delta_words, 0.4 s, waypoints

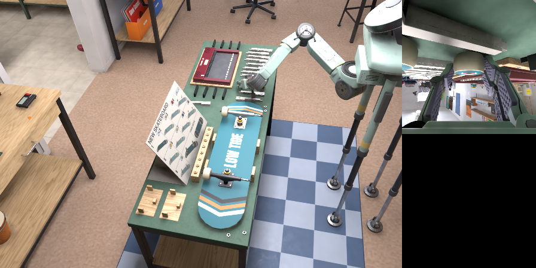R 160 1316 1644, -21 62 76, -96 -1 -27, 51. Base. Camera 1346, -5 72 69, 100 7 0

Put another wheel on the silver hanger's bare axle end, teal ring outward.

R right 6 up 46 near 6 tipnear 1 tipleft 1 close 21 B500500500
